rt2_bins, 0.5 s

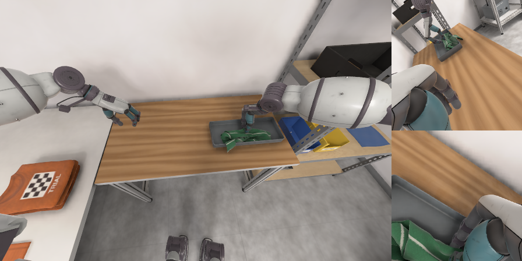R 643 -200 839, -32 -6 -95, 93 19 -32, 0, tips 20 44 152, 28 62 153, 7 61 153. L 547 388 915, 1 0 -100, -20 98 -1, 45, tips 21 -25 153, 30 -90 154, 6 -90 154. Camera 185 10 1433, 57 7 -82, 13 -99 0

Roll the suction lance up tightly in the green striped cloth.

0 145 132 126 140 70 126 255 128 129 128 128 128 128 128 127 128 128 128 128 128 128 128 159 128 128 128 128 128 128 128 128 128
